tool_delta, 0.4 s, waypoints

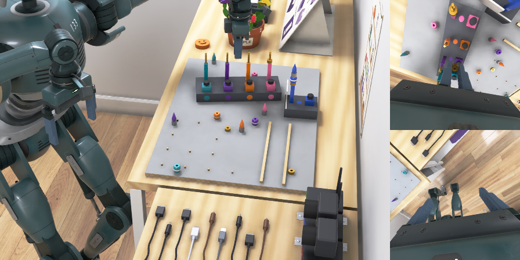R -288 878 1211, 0 100 0, -60 0 -80, 110. L 124 1003 1768, -2 100 0, 6 0 -100, 15. Base. Camera 1967, 0 59 81, 100 1 0

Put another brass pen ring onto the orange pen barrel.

R500500500 L531470492501501504485 B500500500
